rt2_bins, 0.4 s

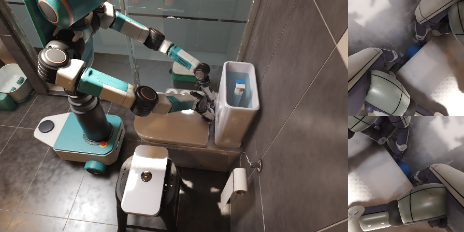R 668 30 430, -23 -3 -97, 92 33 -23, 66, tips 87 -15 94, 21 104 119, 5 29 74, -8 26 68, -19 29 65. L 664 140 435, -34 -11 -94, -92 24 30, 75, tips 51 20 113, 29 -110 115, 5 -29 74, -8 -26 69, -19 -29 66. Camera 594 -781 1508, -7 60 -79, 99 12 1

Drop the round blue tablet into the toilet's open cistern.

0 128 132 128 128 128 128 76 128 128 128 128 125 130 128 128 128 128 128 128 128 128 128 128 124 128 128 128 128 50 128 128 128 128 128 128 128 128 128 128 128 128 128 128 128
